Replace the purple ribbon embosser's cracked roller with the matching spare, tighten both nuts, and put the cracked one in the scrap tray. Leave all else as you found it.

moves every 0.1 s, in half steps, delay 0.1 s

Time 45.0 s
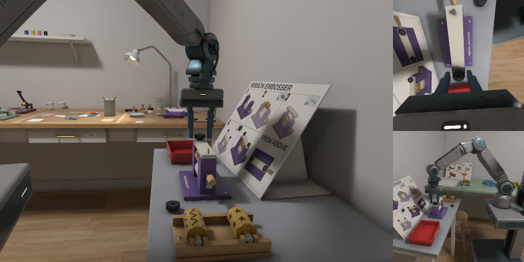C511 R504541429500600500400500495040e448444373

R500500500500614500500
R500500500500614500500
R501500499499616499500
R500498500499616499500
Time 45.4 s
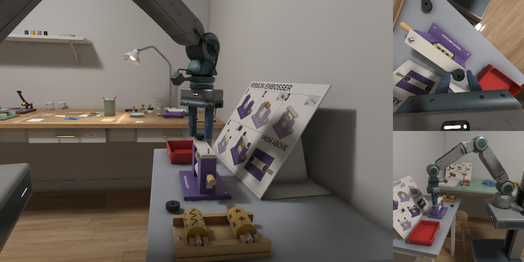C511 R504541429500600500429500570040e444442378

R500500500500614500500
R500500500501614499500
R499500499501614499500
R497500500500614500500
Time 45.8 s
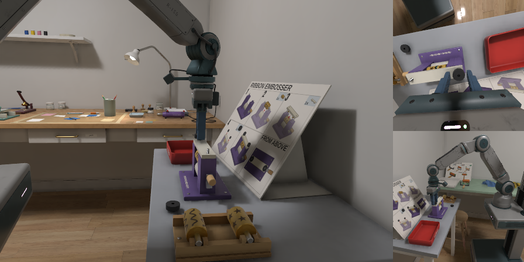C511 R504541429500600500505500600040e440442383

R500500500500616500500
R501500501500616500500
R500500500500614500500
R500500500500614500500
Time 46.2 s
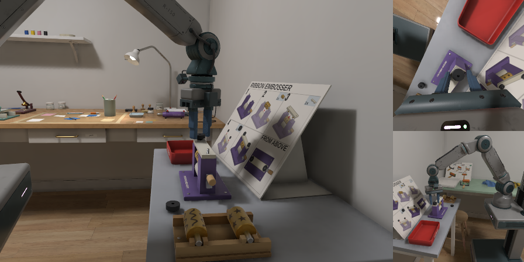C511 R504541429500600500577500563040e437442388

R500500500499616499500
R500500500499616499500
R500500500500606500500
R499500499500568500500
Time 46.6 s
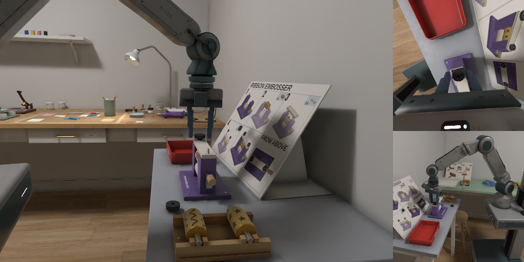C511 R504541429500600500599500486040e433442394

hold
R500500500
R501500499501500499500
R501500499500500500474
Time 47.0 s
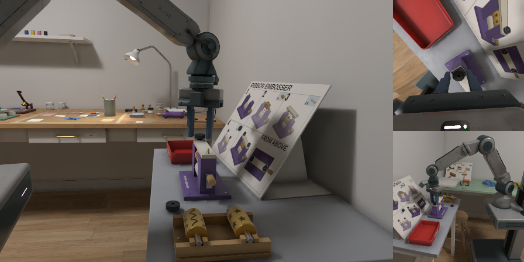C511 R504541429500600500594500466040e432443396

R500500500500500500500
hold
hold
R500498500500474500500e507496487
R500498500500430500500
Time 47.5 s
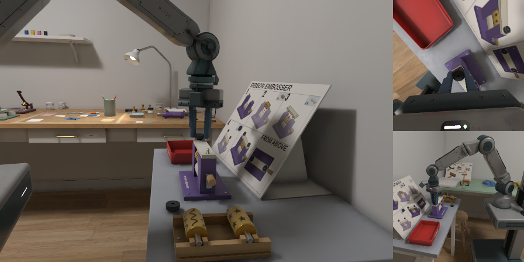C511 R504541429500600500594500466028e432443396

R500498500500398500500
R500498500500386500500
R500498500501386501500
R500498500501386501500
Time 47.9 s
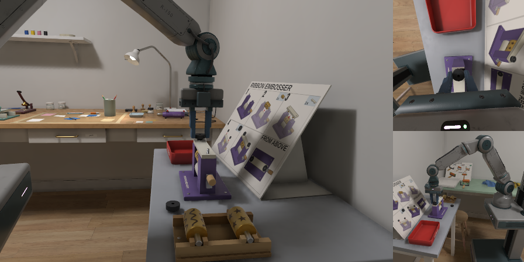C511 R504541429500600500596500528028e435442391

R500498500499384501500
R500498500499384501500
R499498499499386501500
R499498499499386501500
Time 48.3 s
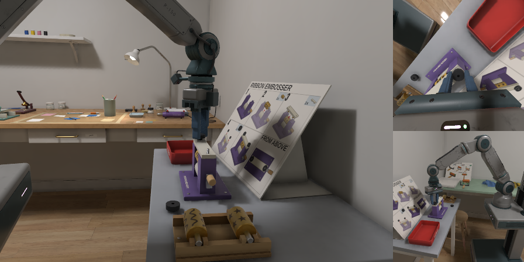C511 R504541429500600500552500585028e438441386

R499498499499384501500
R499498499499384501500
R499498499499384501500
R499498499499386501500
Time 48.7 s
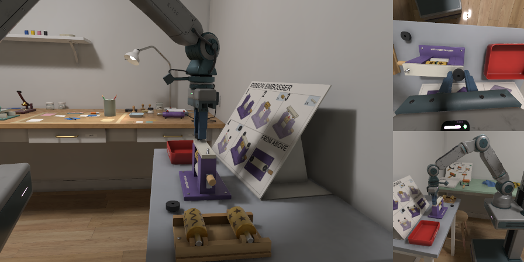C511 R504541429500600500463500593028e441441381

R499498499499386501500
R499498499499384501500
R500498497499384501500
R500498497499386501500e522508468
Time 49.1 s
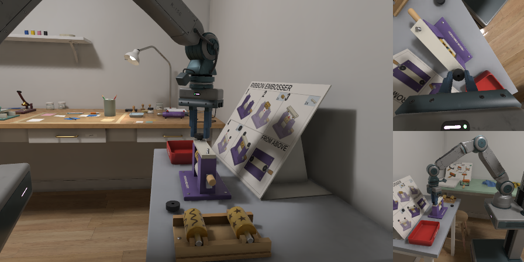C511 R504541429500600500406500534028e445442376

R500498497499386501500
R500498497500384503500
R500498497499384501500
R500498497499386501500
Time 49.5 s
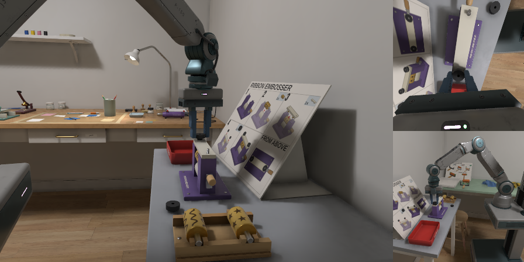C511 R504541429501600500412501453028e449444370

R500498497499386501500
R500498497499386501500
R500498497499410501500
R501498499499454501500
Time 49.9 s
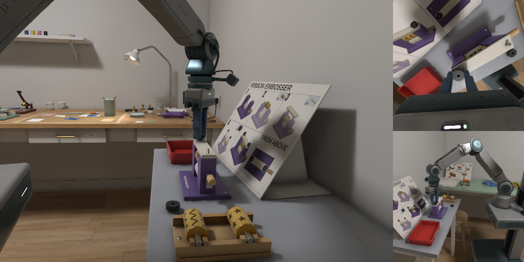C511 R503541429500600501475501403028e454447364

hold
hold
R500496500499500499512
R500496500499508499500
